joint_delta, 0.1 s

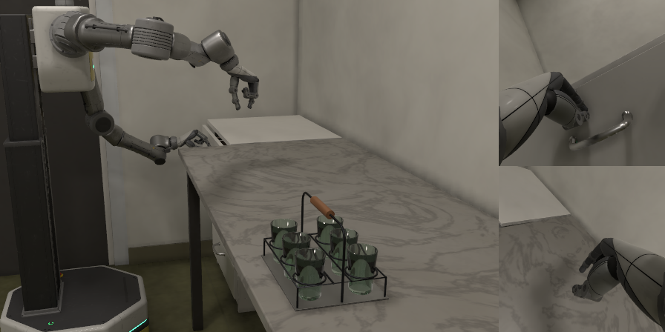R joints 59 75 -68 125 51 -56 58, 618 -264 1022, 0 0 -100, 96 29 0, 17, tips 15 27 134, 16 74 136, 7 47 80, -11 43 71. L joints 5 9 17 53 -33 43 42, 622 418 720, 83 -16 -53, -54 -3 -84, 0, tips 17 -42 133, 19 -55 134, 7 -47 73, -11 -45 65. Torso joints 771. Base. Camera 144 -2074 1319, 25 93 -26, 96 -26 0

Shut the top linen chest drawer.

R500500500499500500500501t500500500i500500500m500500500r500500500 L511501500488503499495501t500497499i500498501m500500501r500500500 B500500500
